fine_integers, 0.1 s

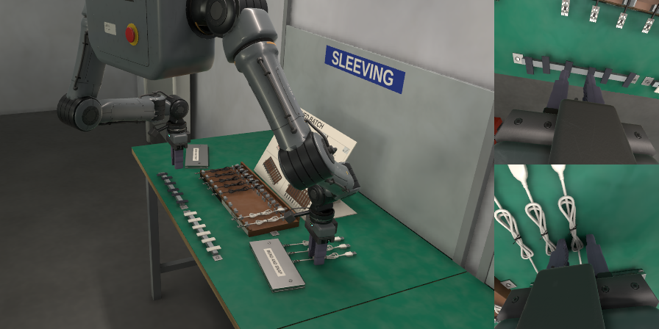R 285 -347 14, 0 0 -100, -48 -88 0, 30. L 261 264 97, 0 0 -100, -34 -94 0, 26. Base. Camera -681 -1003 809, 65 64 -41, 71 -70 4
28457,-34711,1431,-30428,7810,1,2954,26084,26440,9656,30936,-5442,43,2622,0,0,0

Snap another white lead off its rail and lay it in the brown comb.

28461,-34666,1454,-30422,7834,-29,22,26091,26442,9662,30936,-5442,44,2622,23,-4,5
